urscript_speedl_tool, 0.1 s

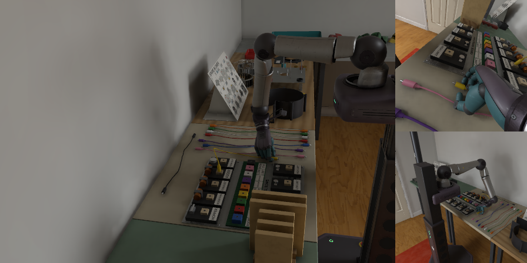R 275 886 1415, 32 94 -12, -33 -1 -94, 13, tips 17 27 106, 17 67 108, 6 44 74, -10 40 67, -21 39 60. Base. Camera 885, -3 46 89, 100 6 0

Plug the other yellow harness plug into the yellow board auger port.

speedl(in_tool([-0.001, -0.005, 0.002, 0.00, 0.00, 0.00]), a=5)
rq_move(219)
set_thumb([0.000, 0.000, 0.000])
set_index([0.000, 0.000, 0.000])
set_middle([0.000, 0.000, 0.000])
set_ring([0.000, 0.000, 0.000])
set_little([0.000, 0.000, 0.000])
set_base([0.000, 0.000, 0.00])
